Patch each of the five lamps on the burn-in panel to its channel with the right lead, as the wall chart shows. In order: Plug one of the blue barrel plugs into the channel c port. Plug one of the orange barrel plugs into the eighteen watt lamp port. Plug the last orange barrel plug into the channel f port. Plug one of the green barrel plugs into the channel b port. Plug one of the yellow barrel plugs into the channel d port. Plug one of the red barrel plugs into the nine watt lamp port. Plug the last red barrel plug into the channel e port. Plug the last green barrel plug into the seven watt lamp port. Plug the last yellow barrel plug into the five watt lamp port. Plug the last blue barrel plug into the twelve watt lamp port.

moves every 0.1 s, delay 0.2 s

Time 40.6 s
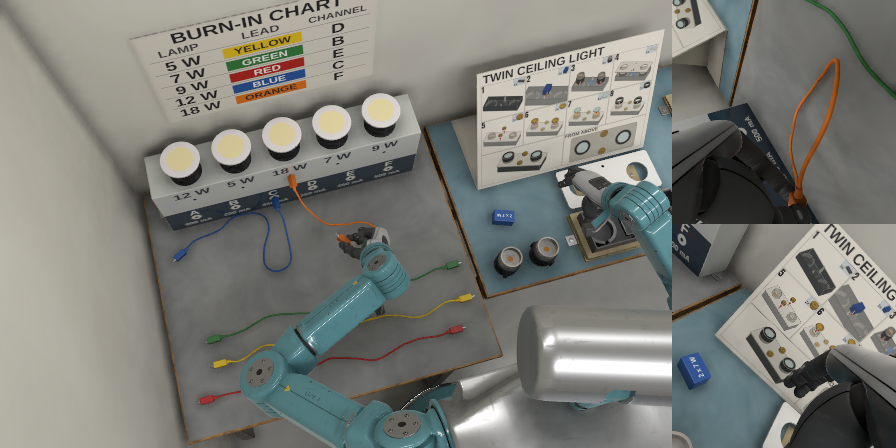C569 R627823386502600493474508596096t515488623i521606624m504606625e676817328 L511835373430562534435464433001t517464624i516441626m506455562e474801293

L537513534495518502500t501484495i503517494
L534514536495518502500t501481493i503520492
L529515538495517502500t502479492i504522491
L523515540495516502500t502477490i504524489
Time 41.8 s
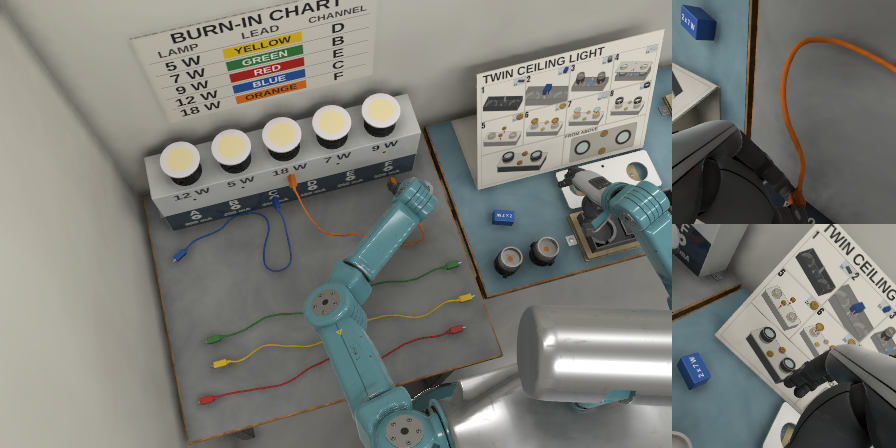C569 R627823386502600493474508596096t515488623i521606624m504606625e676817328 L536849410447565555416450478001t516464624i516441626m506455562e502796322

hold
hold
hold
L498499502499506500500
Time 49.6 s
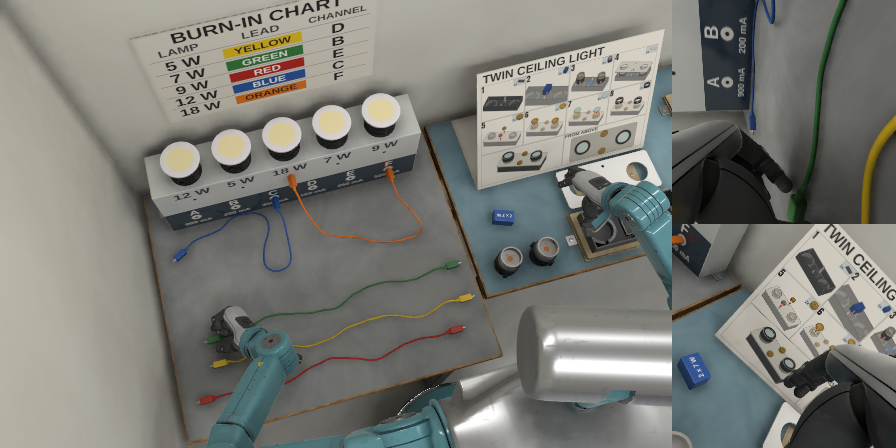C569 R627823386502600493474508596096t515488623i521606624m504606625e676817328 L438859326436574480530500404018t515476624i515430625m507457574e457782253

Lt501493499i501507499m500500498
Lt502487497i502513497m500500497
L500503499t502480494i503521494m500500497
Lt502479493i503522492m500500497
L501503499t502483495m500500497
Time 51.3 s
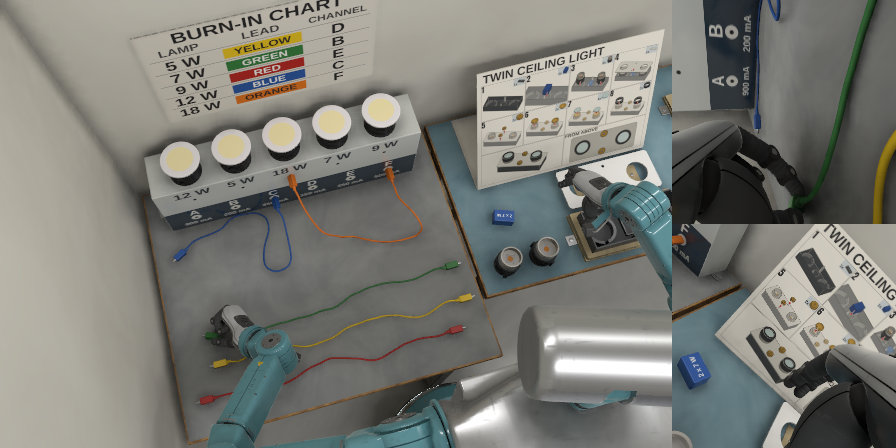C569 R627823386502600493474508596096t515488623i521606624m504606625e676817328 L437857326435574481530501405000t511463622i525445623m507456564e457782253

L503480512495515503500t507488496i500513495
L504485516494517503500t505495499i500507498
L505489518494518503500
L505491520495518503500t501494498
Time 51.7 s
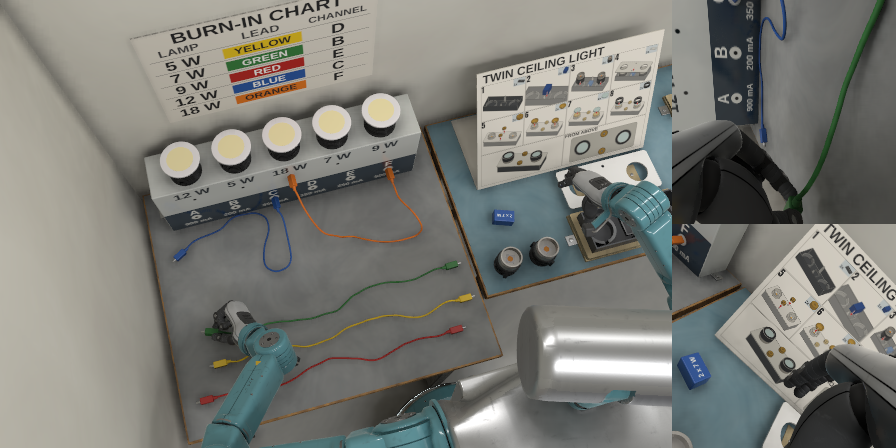C569 R627823386502600493474508596096t515488623i521606624m504606625e676817328 L439851329432572486516496401001t511464622i517442624m507455563e456777252

L505493521495518503500t500490497i502511496
L505496521494518503500t499491498i502510497
L505496521494518503500t499489497i502513496
L505497522494518503500t500486496i501514495
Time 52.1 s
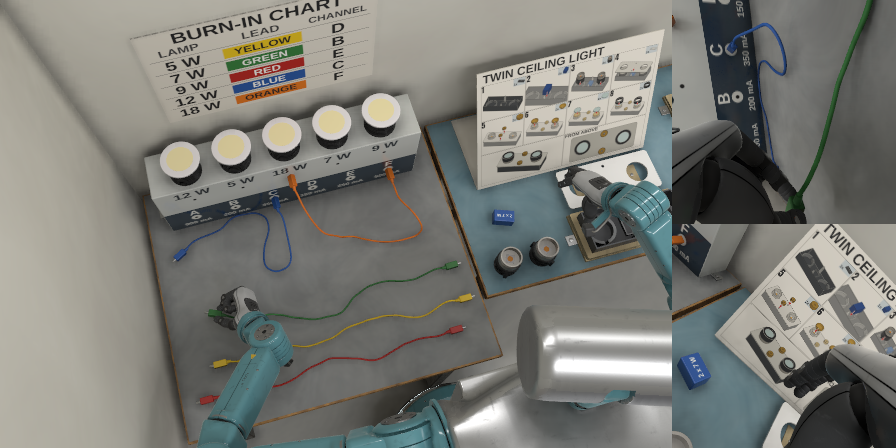C569 R627823386502600493474508596096t515488623i521606624m504606625e676817328 L441847337426568499491488401002t513465623i516441624m507455563e455775253

L505497522495517503500t502484494i502516493
L506498521495517503500t503481493i503518492
L506498521494518503500t504479492i504521490
L506498521494518503500t504479492
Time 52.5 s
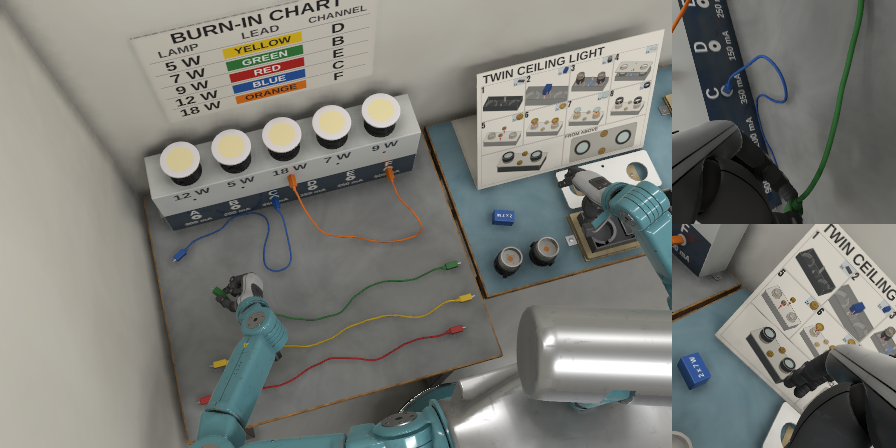C569 R627823386502600493474508596096t515488623i521606624m504606625e676817328 L443845347425565513466479408001t509465623i517443624m507455563e455777256

L506498521494518503500t506479492
L507499521494518503500i504522490e499499515
L507499521494518503500
L506500521494518503500
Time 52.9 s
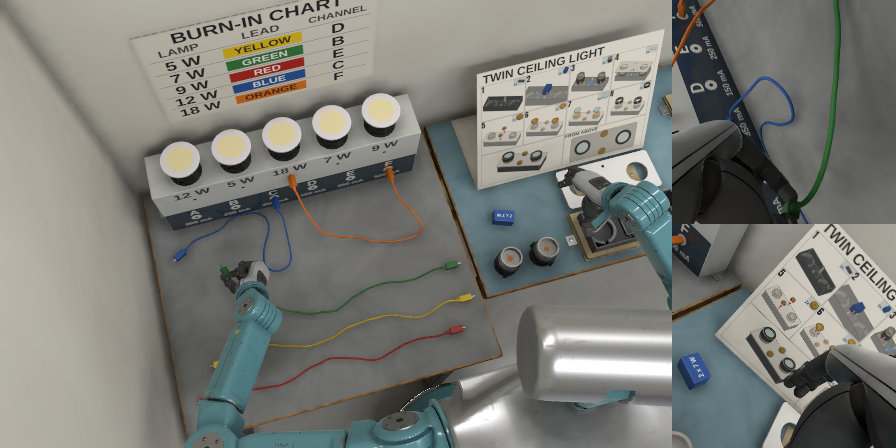C569 R627823386502600493474508596096t515488623i521606624m504606625e676817328 L446845357427563527445469422000t505464622i516444624m507455563e455779261

L507501521494518503500t509481494i502517492
L506501522495518503500t511478492i502518491
L504502522495518503500t511481494i501515493
L502503522494518503500t511484496i502512495
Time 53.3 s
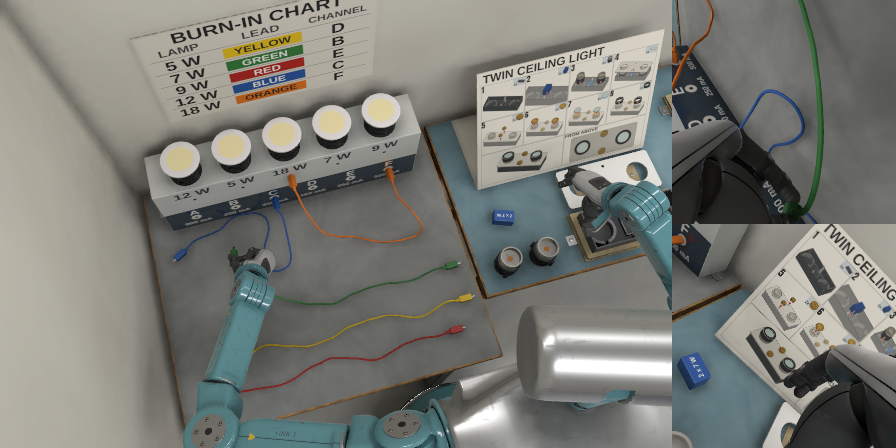C569 R627823386502600493474508596096t515488623i521606624m504606625e676817328 L449845366433562540429460442000t503464622i518447623m507455563e456779269

L500504522494517503500t509491499i501506498m500500499
L498505522495516503500t509492499
L497505523496513503500i499506497
L496506522498508502500
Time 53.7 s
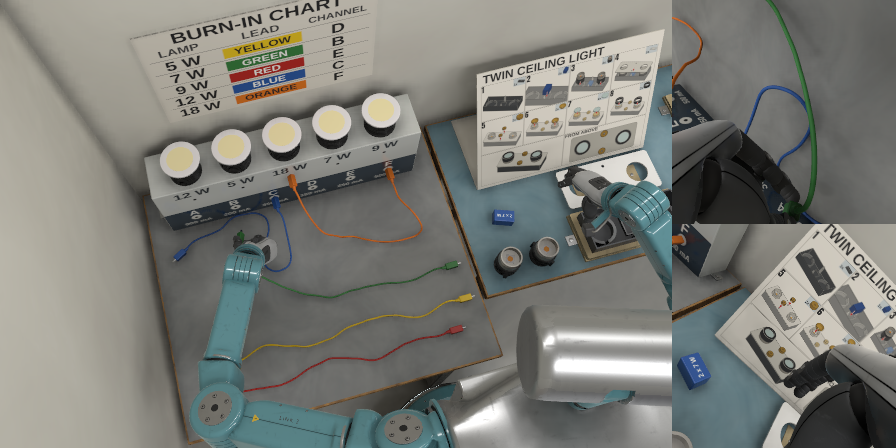C569 R627823386502600493474508596096t515488623i521606624m504606625e676817328 L451846376442563551419453466000t505464623i518445624m507455563e457780278

L496505518
L497503510
hold
L500500500
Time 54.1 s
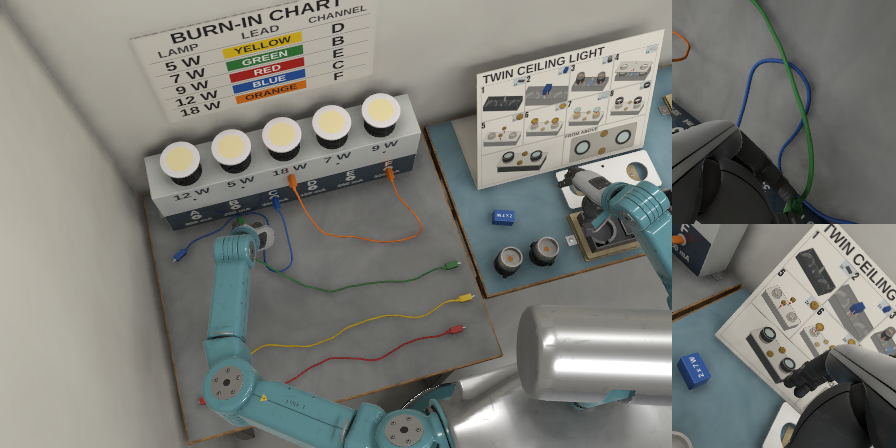C569 R627823386502600493474508596096t515488623i521606624m504606625e676817328 L449848385447564556416450478002t509466623i516443624m507455562e462783288

hold
Lt502490497i502509497m500500501
hold
hold
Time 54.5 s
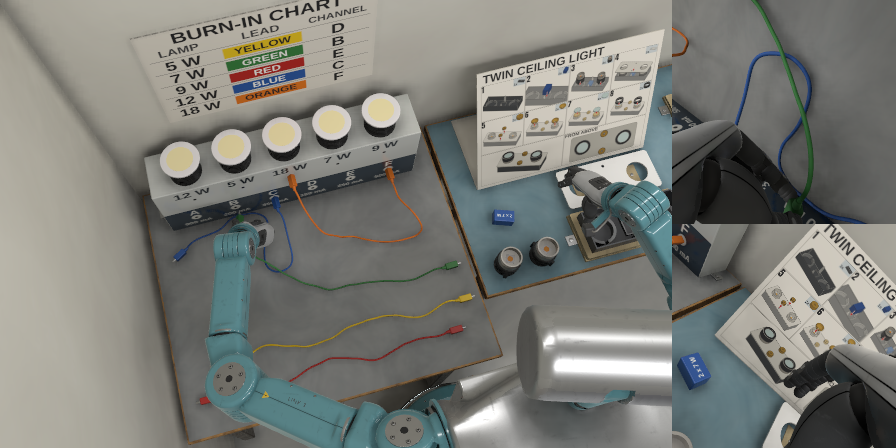C569 R627823386502600493474508596096t515488623i521606624m504606625e676817328 L449848386447564556416450478002t509466623i516443624m507455562e462783289

L499500500
hold
hold
hold
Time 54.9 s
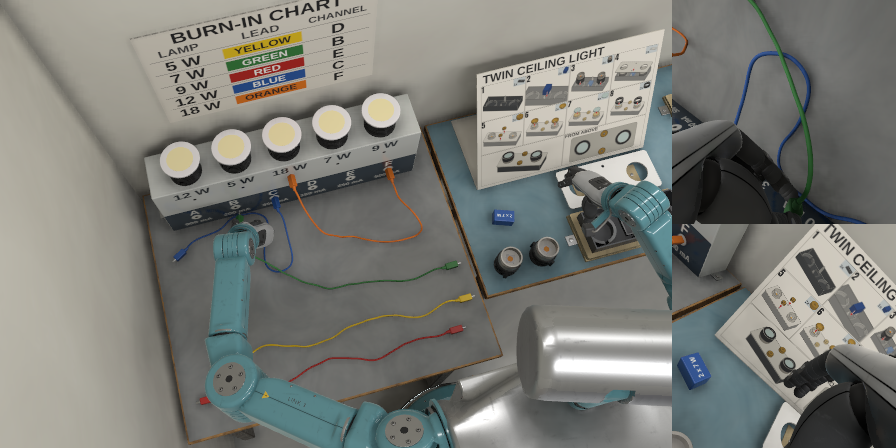C569 R627823386502600493474508596096t515488623i521606624m504606625e676817328 L449849386447564556416450478001t508465623i517443624m507455563e462783289

L501501501503493501500
L501502502506487502500
L502502502508485502500
L503502502508486502500
L502501504505491501500
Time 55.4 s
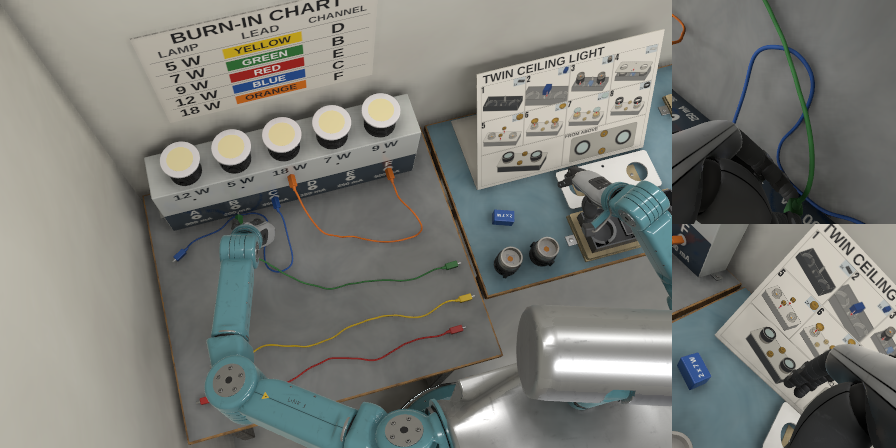C569 R627823386502600493474508596096t515488623i521606624m504606625e676817328 L449849387441561553420450468001t508465623i517443624m507455563e462784288

L500500506
L498500506
L498500505
L498500505
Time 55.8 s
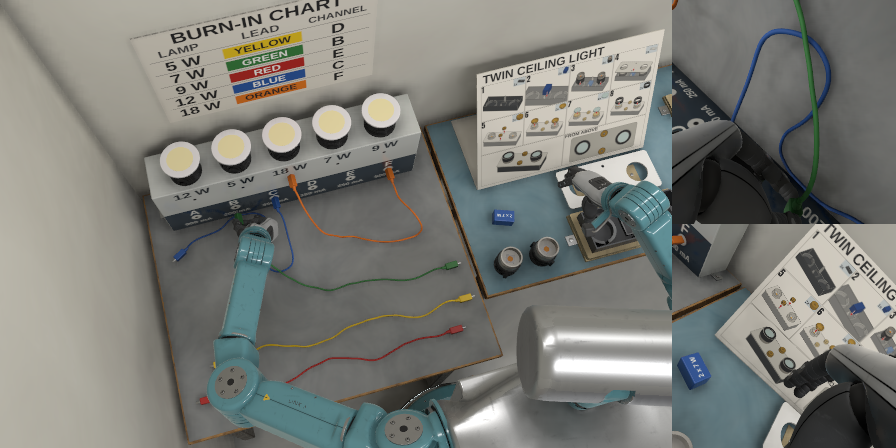C569 R627823386502600493474508596096t515488623i521606624m504606625e676817328 L449849388433556549426452454001t508465623i517443624m507455563e463786288

L499500505
L499500503
L499500502t502488496i501511496
Lt503485495i502514494
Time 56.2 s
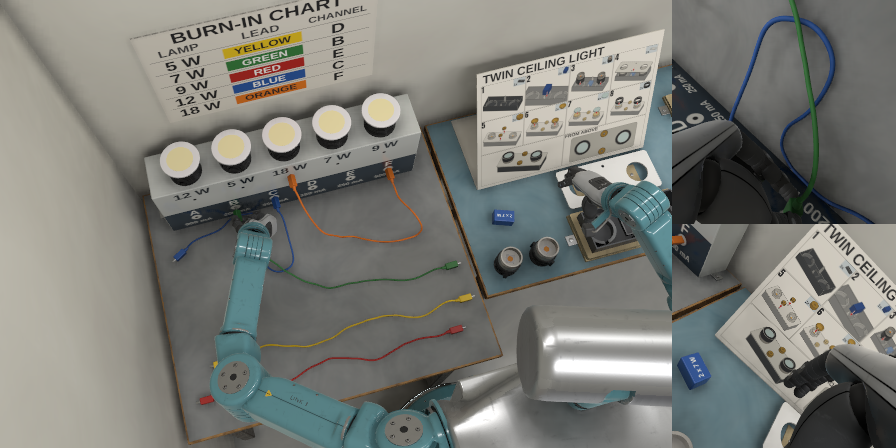C569 R627823386502600493474508596096t515488623i521606624m504606625e676817328 L449849390433556549426452454001t509465623i517443624m507455563e463786290

Lt503483494i502516493
Lt503479492i503520491
L499500503t504477491i503521490
L498499505t504477491i504522490
